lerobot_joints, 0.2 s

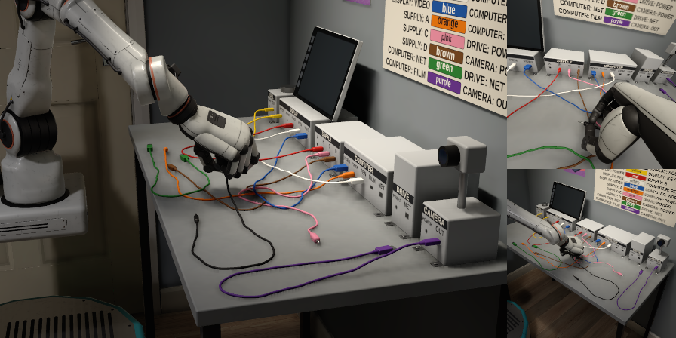R joints 59 15 101 30 66 -72, 494 -369 837, 13 39 -91, 93 -36 -2, 0, tips 26 53 155, 26 78 157, 9 64 89, -14 61 80, -31 60 72. Torso joints 290. Base. Camera 189 -1816 1327, 23 92 -31, 97 -24 -1
{"j1.pos": 58.5, "j2.pos": 14.8, "j3.pos": 100.7, "j4.pos": 30.0, "j5.pos": 65.9, "j6.pos": -72.0, "grip.pos": 0, "thumb_x.pos": 26.1, "thumb_y.pos": 52.5, "thumb_z.pos": 155.1, "index_x.pos": 26.0, "index_y.pos": 77.7, "index_z.pos": 157.1, "middle_x.pos": 9.5, "middle_y.pos": 64.2, "middle_z.pos": 89.2, "ring_x.pos": -14.2, "ring_y.pos": 60.9, "ring_z.pos": 79.6, "little_x.pos": -31.2, "little_y.pos": 59.6, "little_z.pos": 72.1, "t1.pos": 289.5, "forward.pos": 0.0, "left.pos": 0.0, "turn_left.pos": 0.0}

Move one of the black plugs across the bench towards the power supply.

{"j1.pos": 53.1, "j2.pos": 9.9, "j3.pos": 107.4, "j4.pos": 33.2, "j5.pos": 58.3, "j6.pos": -65.5, "grip.pos": 0, "thumb_x.pos": 27.3, "thumb_y.pos": 73.2, "thumb_z.pos": 143.5, "index_x.pos": 30.3, "index_y.pos": 58.0, "index_z.pos": 144.4, "middle_x.pos": 9.5, "middle_y.pos": 64.3, "middle_z.pos": 89.3, "ring_x.pos": -14.5, "ring_y.pos": 61.1, "ring_z.pos": 79.5, "little_x.pos": -30.3, "little_y.pos": 58.6, "little_z.pos": 72.4, "t1.pos": 289.5, "forward.pos": 0.0, "left.pos": -0.2, "turn_left.pos": 0.0}
